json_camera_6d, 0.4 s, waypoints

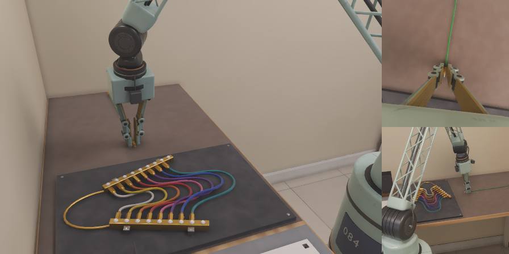R -187 35 1008, -8 79 60, 92 -18 35, 11. Base. Camera 547, 2 -87 -48
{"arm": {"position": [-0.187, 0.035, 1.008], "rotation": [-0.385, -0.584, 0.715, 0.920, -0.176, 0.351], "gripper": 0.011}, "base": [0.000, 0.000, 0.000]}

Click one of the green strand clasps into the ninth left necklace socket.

{"arm": {"position": [-0.186, 0.023, 0.999], "rotation": [-0.377, -0.585, 0.718, 0.923, -0.172, 0.344], "gripper": 0.000}, "base": [0.000, 0.000, 0.000]}
